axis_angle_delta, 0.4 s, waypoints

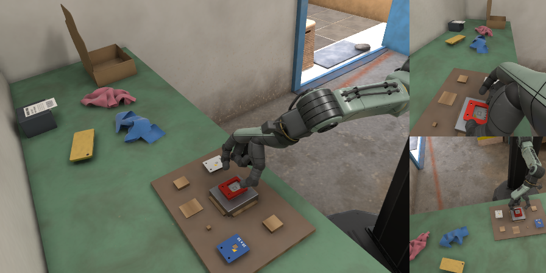R 544 34 101, 49 23 -84, 30 -95 -8, 39, tips 20 16 139, 20 96 140, 8 52 89, -13 49 79. Camera 651 558 657, -7 -78 -62, -98 18 -11

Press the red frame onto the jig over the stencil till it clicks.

position: -4.5 1.5 1.9; rotation: 0.45 0.81 -0.36 14.9; gripper: 3.9; thumb: 0.0 0.0 0.0; index: 0.0 0.0 0.0; middle: 0.0 0.0 0.0; ring: 0.0 0.0 -0.1
